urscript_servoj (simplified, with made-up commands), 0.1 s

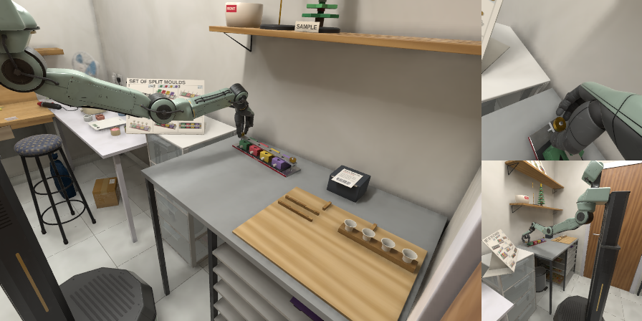R joints 24 61 39 23 -71 -40, 848 -235 73, -1 0 -100, 97 26 -1, 36, tips 20 28 149, 31 83 150, 8 84 150, -13 48 79. Torso joints 594. Base. Camera -188 -947 594, 72 50 -48, 58 -81 3
servoj([0.4104, 1.0562, 0.6884, 0.4040, -1.2441, -0.7049])
rq_move(175)
set_thumb([0.020, 0.028, 0.149])
set_index([0.031, 0.083, 0.150])
set_middle([0.008, 0.084, 0.150])
set_ring([-0.013, 0.048, 0.079])
set_torso([0.594])
set_base([0.000, 0.000, 0.0000])

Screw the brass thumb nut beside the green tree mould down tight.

servoj([0.4090, 1.0594, 0.6818, 0.4038, -1.2404, -0.7049])
set_ring([-0.013, 0.048, 0.080])
set_base([0.000, 0.000, 0.0004])
